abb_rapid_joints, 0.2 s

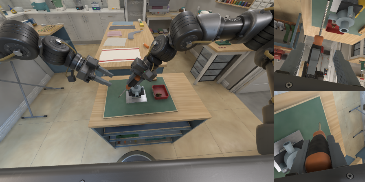R joints 113 25 -99 116 -44 14 15, 454 9 243, 0 58 -81, 4 81 58, 29. L joints 105 51 -89 122 -45 24 89, 454 114 274, 0 -75 -66, 100 1 -1, 52. Torso joints 736. Base. Head -2 50. Camera 128 -2 568, 65 -3 -76, -4 -100 0
T_ROB_R: MoveAbsJ [112.6,24.7,-98.9,116.4,-44.5,14.3,14.6], vmax, fine, tool0;
T_ROB_R: g_MoveTo 28.8;
T_ROB_L: MoveAbsJ [105.2,50.6,-89.5,122.4,-44.6,23.6,89.4], vmax, fine, tool0;
T_ROB_L: g_MoveTo 52.3;
Set_torso [735.9];
Set_base [0.0,0.0,0.0];
Set_head [-2.3,49.8];

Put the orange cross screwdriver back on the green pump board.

T_ROB_R: MoveAbsJ [108.2,26.7,-98.1,119.9,-39.9,9.4,11.4], vmax, fine, tool0;
T_ROB_R: g_MoveTo 0.1;
T_ROB_L: MoveAbsJ [105.0,45.2,-87.9,124.3,-43.6,18.7,95.3], vmax, fine, tool0;
Set_base [-0.1,0.0,0.0];
